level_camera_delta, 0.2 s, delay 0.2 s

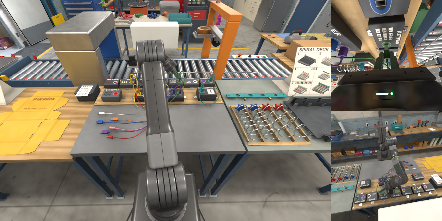R 85 517 847, 64 77 1, -2 0 100, 17. Base. Head 0 45. Camera 1452, 0 71 71, 100 0 0

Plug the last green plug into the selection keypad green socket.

R502518500500500501483
